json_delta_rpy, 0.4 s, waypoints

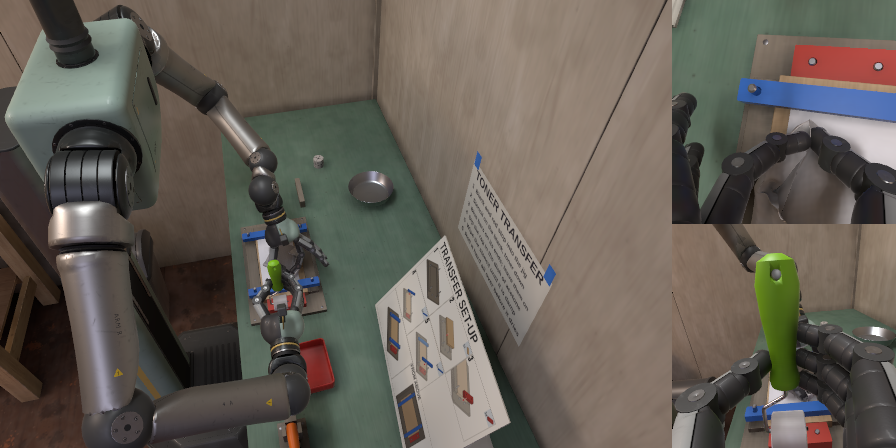R 317 -188 208, 2 100 4, 100 -2 0, 15, tips 0 -18 144, 23 16 146, 0 16 146, -23 16 145. L 371 -40 53, 23 -51 -83, -97 -10 -20, 0, tips 0 28 144, 23 -77 146, 0 14 138, -23 -78 145. Base. Camera 343 -834 1108, 11 66 -74, 98 -20 -2

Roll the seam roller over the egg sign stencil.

{"right": {"position": {"x": -0.2, "y": -0.3, "z": 0.1}, "grip": 0.01, "thumb": {"thumb_x": 0.0, "thumb_y": 26.4, "thumb_z": -12.9}, "index": {"index_x": 0.0, "index_y": -16.6, "index_z": -6.6}, "middle": {"middle_x": 0.0, "middle_y": -12.3, "middle_z": -4.2}, "ring": {"ring_x": 0.0, "ring_y": -17.0, "ring_z": -7.8}}, "left": {"position": {"x": -15.1, "y": 26.8, "z": -1.5}, "rotation": {"roll": 0.1, "pitch": -0.2, "yaw": 0.2}, "thumb": {"thumb_x": 0.0, "thumb_y": -25.8, "thumb_z": -9.9}, "index": {"index_x": 0.0, "index_y": 0.7, "index_z": -0.2}, "middle": {"middle_x": 0.0, "middle_y": 24.0, "middle_z": -20.9}, "ring": {"ring_x": 0.0, "ring_y": 0.3, "ring_z": -0.2}}}
